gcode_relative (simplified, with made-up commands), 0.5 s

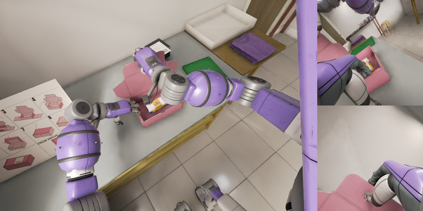R 639 -49 1058, 71 -3 -70, 70 -3 71, 8, tips 15 37 123, 21 59 124, 4 61 125, -13 58 122. L 552 86 880, 0 -14 -99, 6 99 -14, 73, tips 15 -3 124, 21 -90 126, 4 -91 125, -13 -91 122. Base. Camera 243 101 1453, 44 -24 -87, -56 -83 -6

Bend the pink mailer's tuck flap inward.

T1 G91 G1 X-9.9 Y1.4 Z-2.4 A-0.2 B-2.9 C0.0 S0.0
T1 M100 (thumb) 1.8 15.5 -8.3
T1 M100 (index) -0.4 -11.7 -4.8
T1 M100 (middle) 0.0 -6.5 -2.3
T1 M100 (ring) 0.9 -6.8 -2.6
